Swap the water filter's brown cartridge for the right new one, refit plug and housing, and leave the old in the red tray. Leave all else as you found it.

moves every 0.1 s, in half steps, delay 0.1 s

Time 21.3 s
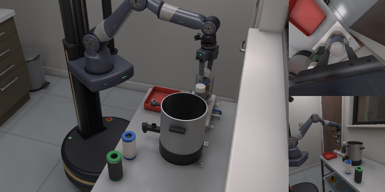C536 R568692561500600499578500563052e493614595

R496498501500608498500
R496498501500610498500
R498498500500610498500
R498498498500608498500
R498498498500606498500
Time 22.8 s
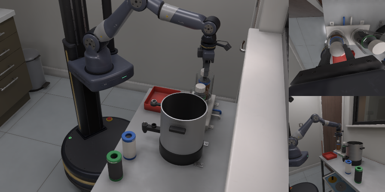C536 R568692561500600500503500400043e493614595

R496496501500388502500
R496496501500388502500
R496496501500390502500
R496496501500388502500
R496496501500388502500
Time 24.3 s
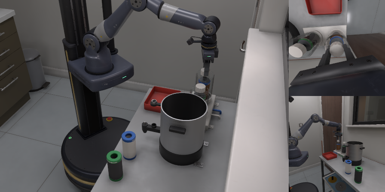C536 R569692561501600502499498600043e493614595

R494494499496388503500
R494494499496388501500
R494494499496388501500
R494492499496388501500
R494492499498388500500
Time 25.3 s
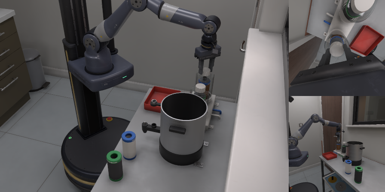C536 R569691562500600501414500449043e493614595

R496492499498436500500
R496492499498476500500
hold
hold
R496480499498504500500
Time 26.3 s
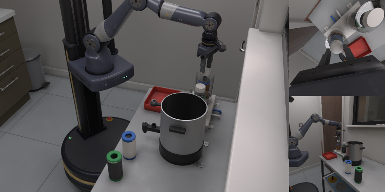C536 R568686562499600501434500425032e492613595

hold
hold
hold
hold
R502500500500508498524
R506496499498516498500
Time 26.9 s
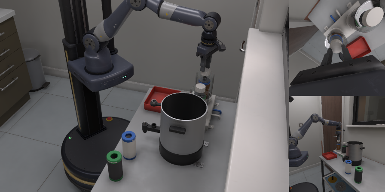C536 R568688562499600501433500425032e493613595

R504496499498532498500
R500498500498550498500
R498498498500574498500
R498500500500594498500
R496500501500602498500
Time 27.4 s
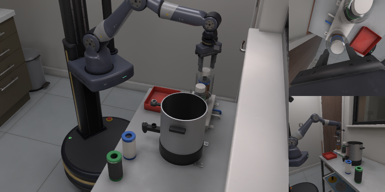C536 R569687561500600500407500464056e493614595

R496500501500604500500
R496500499500606500500
R498502498500606500500
R498502500500604498500
R496502501500604498500
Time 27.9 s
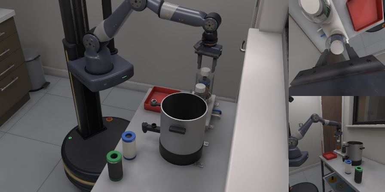C536 R569688561500600500418500558056e493614595

R496500501500604498500
R498500500500604500500
R498502500500604500500
R496502501500604498500
R496500501500602498500
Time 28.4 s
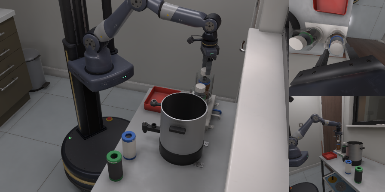C536 R569689561500600500502500600056e493614595

R496500501500604498500
R498502500500604498500
R498502500500604498500
R496502499500604500500
R496500499500604500500
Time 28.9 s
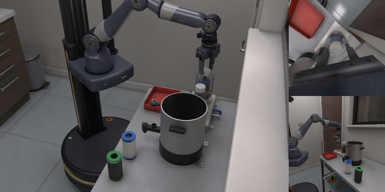C536 R569690562500600499584500555056e493614595

R498500500500604498500
R498502500500604498500
R496502501500604498500
R496500501500604498500
R496500501500606498500
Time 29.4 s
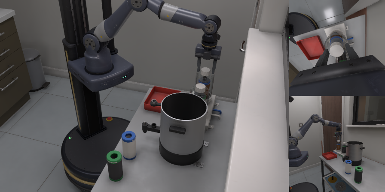C536 R569691561500600500592500461056e494614595

R498502500500604498500
R498502500500604498500
R496500501500604498500
R496500501500604498500
R498500498500598498477
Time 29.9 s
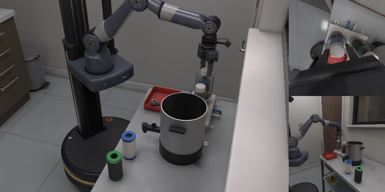C536 R569692562500600500520500402056e494614595

R498500500500564500500
R498498500500528500500
hold
hold
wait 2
R496498501500476500500
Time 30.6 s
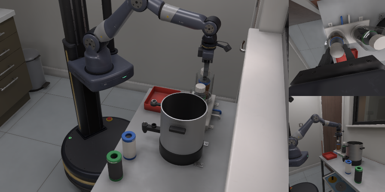C536 R569692561499600500480500402043e494614595

R496498501500450500500
R496496501500424500500
R496496501500404500500
R496496501500396502500
R496496501500394502500
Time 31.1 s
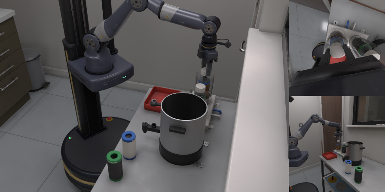C536 R569692561500600500533500406043e493614595

R498496500500394502500
R498496500500392502500
R498496498500392502500
R498496498498392502500
R498494498499394504500
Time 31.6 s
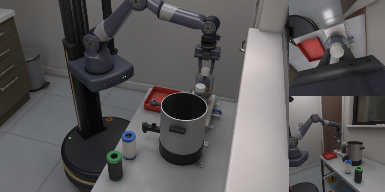C536 R569692562501600500597499477043e493614595

R500494498499392504500
R500494498498394502500
R500494498498392502500
R500494498498392502500
R500494500496392503500
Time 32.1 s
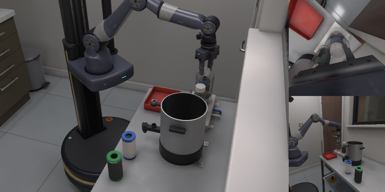C536 R568692562501600501572499569043e493614595

R502494500496394503500
R502494500496392503500
R502492500496392501500
R502492500498394500500
R502492502498394500500
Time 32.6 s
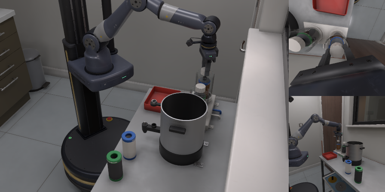C536 R568692561500600501470499595043e493614595

R502492502498392500500
R500492502498390500500
R500492502498392500500
R500492502498392500500
R501492504498392500500
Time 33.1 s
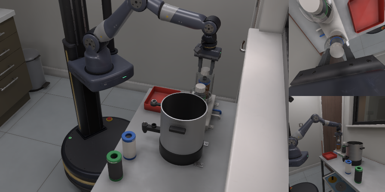C536 R569692561500600501407499536043e493614595

R501490504498392500500
R499490504500394500500
R498490502500392500500
R498490502500398500500
R498496502500436500500
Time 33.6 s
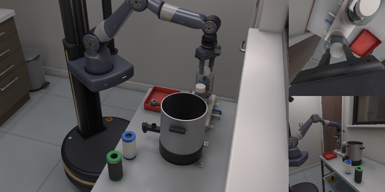C536 R569691561500600500419500441043e493614595

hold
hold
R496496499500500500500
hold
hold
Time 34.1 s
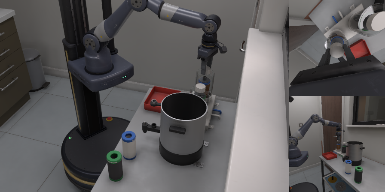C536 R569691562500600500439500421043e493614595

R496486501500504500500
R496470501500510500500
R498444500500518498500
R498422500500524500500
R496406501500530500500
